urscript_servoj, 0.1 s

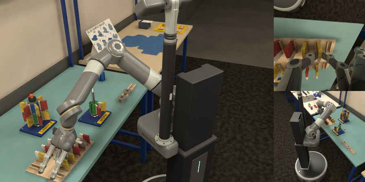R joints -32 52 74 104 -89 75 -15, 154 587 72, 12 21 -97, -56 82 11, 3, tips 0 -14 175, 30 114 166, 0 13 177, -30 114 166. Torso joints 690. Base. Camera -800 831 986, 70 -49 -51, -58 -82 -1
servoj([-0.5610, 0.9040, 1.2937, 1.8124, -1.5504, 1.3016, -0.2602])
rq_move(249)
set_thumb([0.000, -0.014, 0.175])
set_index([0.030, 0.114, 0.166])
set_middle([0.000, 0.013, 0.177])
set_ring([-0.030, 0.114, 0.166])
set_torso([0.690])
set_base([0.000, 0.000, 0.0000])

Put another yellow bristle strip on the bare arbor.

servoj([-0.5464, 0.8769, 1.3210, 1.7997, -1.5224, 1.3299, -0.2956])
rq_move(255)
set_thumb([0.000, 0.005, 0.166])
set_index([0.030, 0.106, 0.171])
set_middle([0.000, -0.017, 0.161])
set_ring([-0.030, 0.106, 0.171])
set_base([0.000, 0.000, 0.0001])
